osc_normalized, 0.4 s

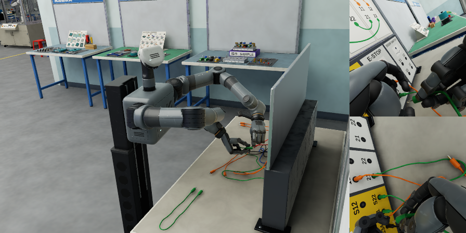R 538 45 145, 94 30 -12, 2 -42 -91, 0, tips 17 37 123, 25 59 126, 6 45 122, -14 43 56. L 572 53 151, 0 -36 -93, -33 88 -34, 16, tips 18 -23 107, 26 -68 109, 6 -44 75, -13 -40 66. Base. Camera 781 -1372 921, -37 85 -39, 92 38 -6

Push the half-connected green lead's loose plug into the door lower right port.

[0.072, -0.258, 0.049, -0.119, 0.038, -0.081, 1.00, 0.000, 0.000, 0.000, 0.000, 0.000, 0.000, 0.000, 0.000, 0.000, 0.000, 0.000, 0.000, -0.092, 0.533, 0.112, 0.225, -0.025, -0.122, 0.70, 0.000, 0.000, 0.000, 0.000, 0.000, 0.000, 0.000, 0.000, 0.000, 0.000, 0.000, 0.000, 0.000, 0.000, 0.000]
